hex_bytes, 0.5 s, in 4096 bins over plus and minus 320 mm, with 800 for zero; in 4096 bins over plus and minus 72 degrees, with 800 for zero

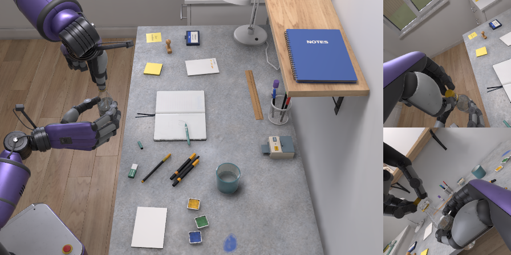R -337 1088 1051, 44 11 89, 90 0 -44, 49, tips 27 43 217, 36 119 219, 7 118 219, -22 117 212, -48 119 191. L -332 967 1057, 1 100 0, 30 0 -95, 19, tips 27 -59 217, 42 -105 219, 10 -104 219, -18 -75 98, -39 -73 89. Camera 1995, -1 76 65, 100 1 0

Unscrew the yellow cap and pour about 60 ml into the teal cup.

7FD8017FE800800800CB58008008008008008008008008008008008008008008007FE8026D8800800800F9D7FA8098028017F88008027F5802800800800800800800
